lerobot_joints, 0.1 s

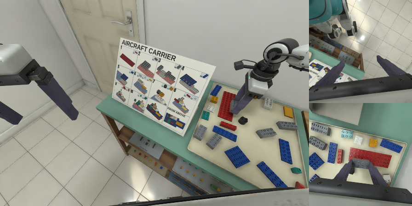R joints 104 66 -116 93 -85 77 -34, 461 -412 57, -1 0 -100, 86 -52 -1, 62. L joints 132 61 -108 124 -63 95 -119, 340 250 244, 0 0 -100, 0 100 0, 128. Torso joints 333. Base. Camera 147 -7 498, 64 -6 -77, -9 -100 0
{"right_j1.pos": 103.8, "right_j2.pos": 66.2, "right_j3.pos": -115.7, "right_j4.pos": 93.0, "right_j5.pos": -84.7, "right_j6.pos": 77.1, "right_j7.pos": -34.1, "right_grip.pos": 49, "left_j1.pos": 132.2, "left_j2.pos": 60.7, "left_j3.pos": -108.1, "left_j4.pos": 123.6, "left_j5.pos": -62.9, "left_j6.pos": 95.1, "left_j7.pos": -119.0, "left_grip.pos": 100, "t1.pos": 333.4, "forward.pos": 0.0, "left.pos": 0.0, "turn_left.pos": 0.0}

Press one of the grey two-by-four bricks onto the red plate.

{"right_j1.pos": 101.7, "right_j2.pos": 64.9, "right_j3.pos": -115.9, "right_j4.pos": 90.9, "right_j5.pos": -85.1, "right_j6.pos": 74.7, "right_j7.pos": -32.4, "right_grip.pos": 41, "left_j1.pos": 132.2, "left_j2.pos": 60.7, "left_j3.pos": -108.1, "left_j4.pos": 123.6, "left_j5.pos": -62.9, "left_j6.pos": 95.1, "left_j7.pos": -119.0, "left_grip.pos": 100, "t1.pos": 333.4, "forward.pos": 0.0, "left.pos": 0.0, "turn_left.pos": 0.0}
